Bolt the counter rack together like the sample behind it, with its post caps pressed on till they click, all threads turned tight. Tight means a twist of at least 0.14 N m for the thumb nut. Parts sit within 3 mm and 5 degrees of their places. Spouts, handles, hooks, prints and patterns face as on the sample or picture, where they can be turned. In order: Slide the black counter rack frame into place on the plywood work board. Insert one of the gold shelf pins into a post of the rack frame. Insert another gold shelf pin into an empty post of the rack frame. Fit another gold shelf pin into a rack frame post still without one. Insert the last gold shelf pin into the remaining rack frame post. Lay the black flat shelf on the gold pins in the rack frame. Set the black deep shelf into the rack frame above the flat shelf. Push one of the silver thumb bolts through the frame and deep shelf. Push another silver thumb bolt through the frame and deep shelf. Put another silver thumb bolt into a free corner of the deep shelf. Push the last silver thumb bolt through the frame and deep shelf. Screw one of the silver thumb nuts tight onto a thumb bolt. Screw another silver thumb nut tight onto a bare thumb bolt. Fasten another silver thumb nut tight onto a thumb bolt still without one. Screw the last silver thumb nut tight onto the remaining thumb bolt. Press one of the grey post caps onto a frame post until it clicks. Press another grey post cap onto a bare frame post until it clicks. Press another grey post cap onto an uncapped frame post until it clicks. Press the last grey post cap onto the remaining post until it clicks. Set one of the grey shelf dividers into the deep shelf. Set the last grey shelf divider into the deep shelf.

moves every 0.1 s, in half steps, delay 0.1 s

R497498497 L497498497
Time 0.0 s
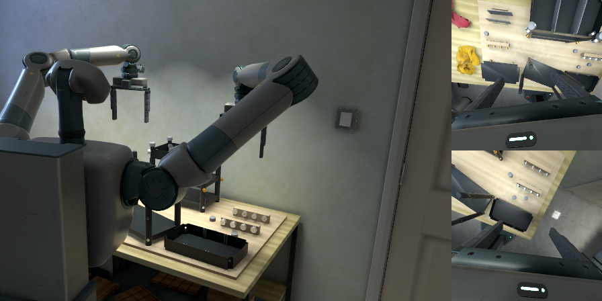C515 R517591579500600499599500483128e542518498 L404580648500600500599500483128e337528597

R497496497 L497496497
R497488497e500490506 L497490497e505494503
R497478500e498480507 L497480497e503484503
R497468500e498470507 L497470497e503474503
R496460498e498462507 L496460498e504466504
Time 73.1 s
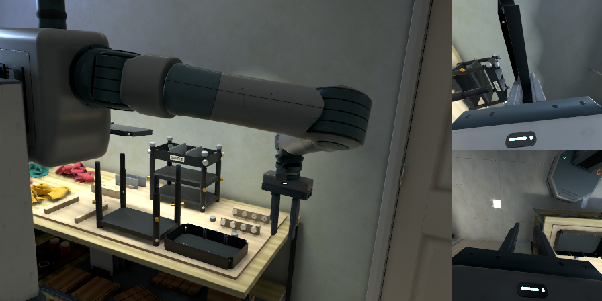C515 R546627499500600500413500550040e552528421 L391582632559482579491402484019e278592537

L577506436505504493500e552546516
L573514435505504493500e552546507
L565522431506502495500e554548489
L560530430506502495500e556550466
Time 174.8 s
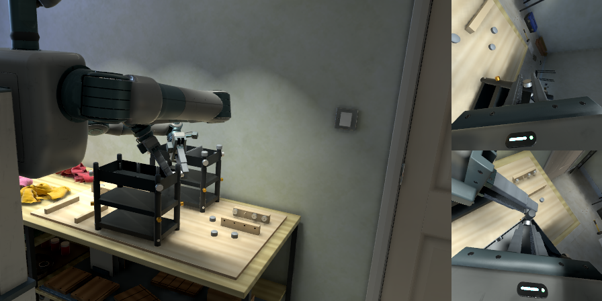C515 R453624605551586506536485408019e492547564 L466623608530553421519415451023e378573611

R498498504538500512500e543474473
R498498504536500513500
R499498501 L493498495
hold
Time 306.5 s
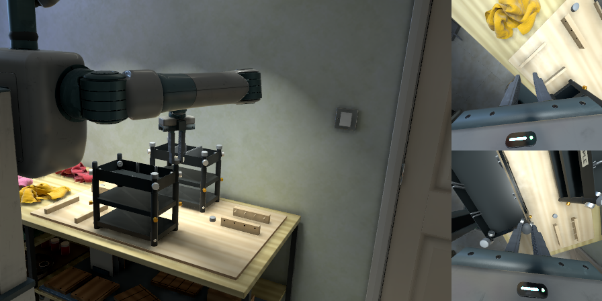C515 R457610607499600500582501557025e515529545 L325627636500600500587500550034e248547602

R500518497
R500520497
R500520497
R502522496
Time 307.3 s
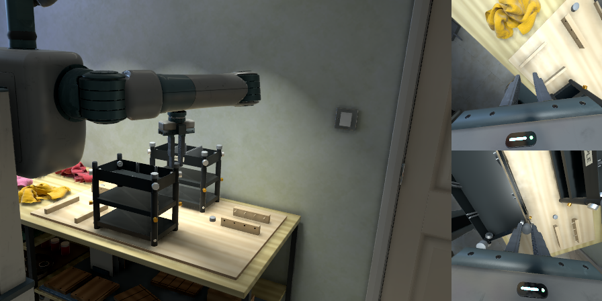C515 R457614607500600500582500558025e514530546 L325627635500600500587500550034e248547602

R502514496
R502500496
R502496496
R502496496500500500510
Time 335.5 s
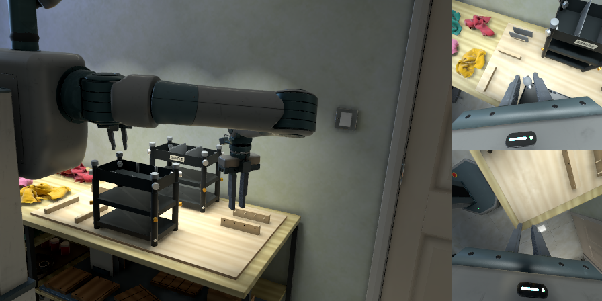C515 R515627546500600500586500550025e540534469 L395607637496587549600500509035e318543634

L497496500500500500472
hold
hold
hold
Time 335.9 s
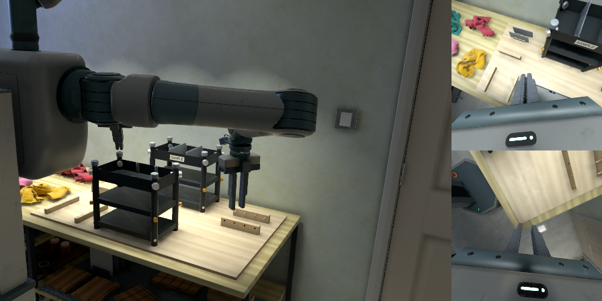C515 R515627546500600500586500550025e540534469 L395606637496587549600500509004e318543634

L499500499
L499508499
L497516497
L496520498
L496522498
L496524498
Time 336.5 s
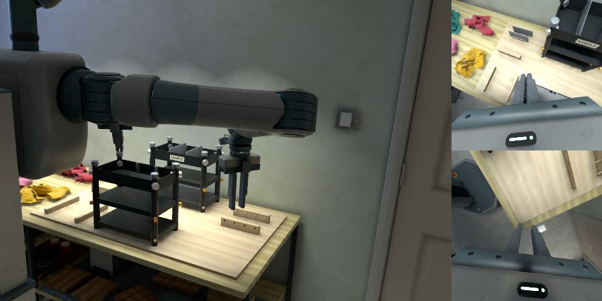C515 R515627546500600500586500550025e540534469 L395608637496587549600500509004e318544634

L496530498
L497532500
hold
hold
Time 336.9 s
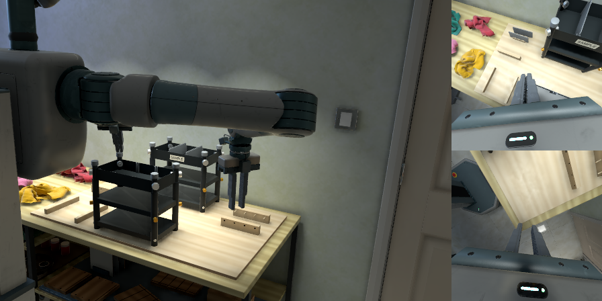C515 R515627545500600500586500550025e540534469 L395609637496586550600499509004e319545634

L496516498
L496502498
L496482498e499482501
L496464498e500462503
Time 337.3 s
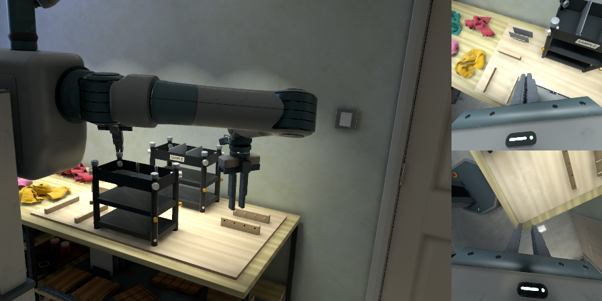C515 R515627546500600500586500550025e540535469 L395609637496587550600500509004e319545634

L496462498e500460503
L496476496e501476501
Le499492501
hold
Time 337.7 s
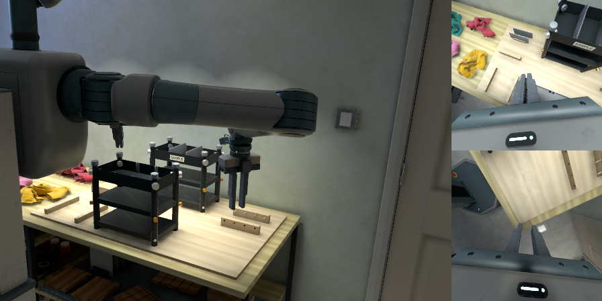C515 R515627546500600500586500550025e540534469 L395604637496587549600500509004e318540634

hold
R497498500
hold
L496498498
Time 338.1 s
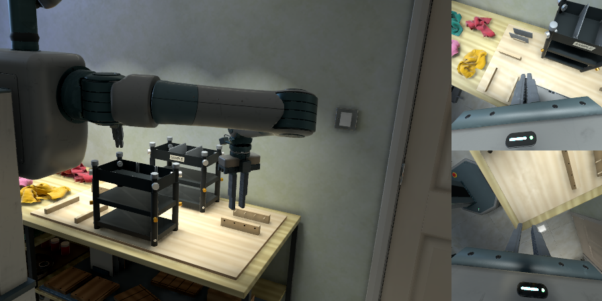C515 R515627546500600500586500550025e540534469 L395604637496587549600500509004e318539634

hold
hold
hold
B501501495
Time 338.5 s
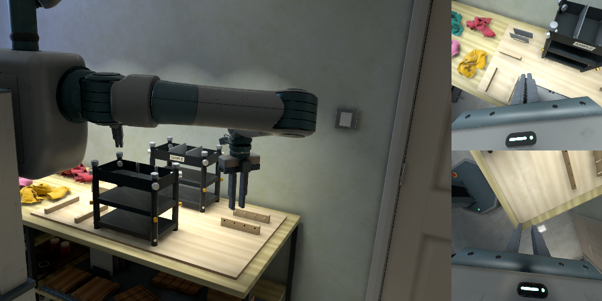C515 R515627546500600500586500550025e540534469 L395604637496587549600500509004e318539634

B502503482
B504506464
B506509449
B508510441
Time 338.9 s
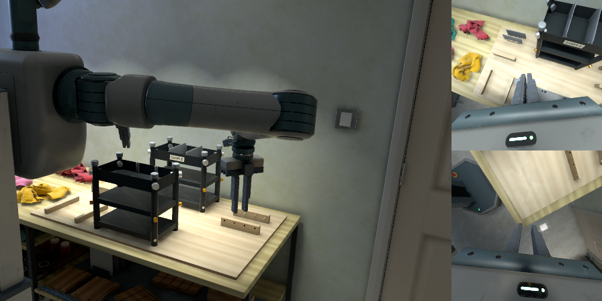C515 R518627537500600499590500544025e538534461 L405604637500587549600500501004e326539638

B508510441
B507509448
B505507461
L494498500 B503503479
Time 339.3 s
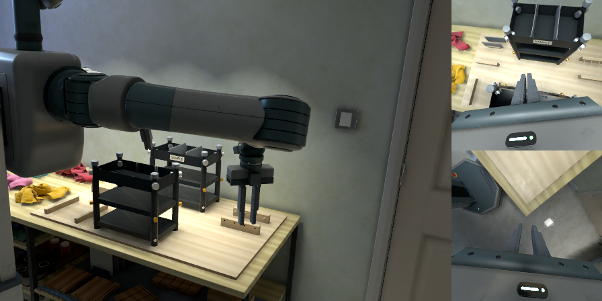C515 R522627516500600500596500528025e529534437 L428604634507587548599500485004e350539648

hold
hold
hold
hold
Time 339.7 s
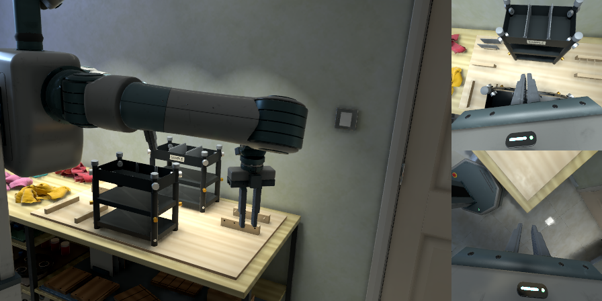C515 R522627514500600500597500526025e526534433 L430604633509587548598500482004e356539650

L494500503
L484508515499498499500
L469518528497494497500
L449534554495486494500
L432550577492478488500
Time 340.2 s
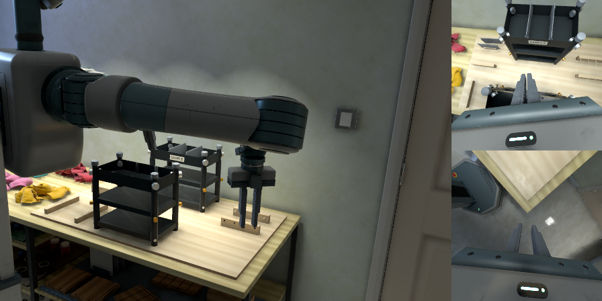C515 R523627514500600500597500526025e526534433 L429605635508587548599499484004e352540651

L423564596487468482500e372536507
L422570605484460479500e372532502
L426572609480452478500e383530495
L432574610480448478500e397532490
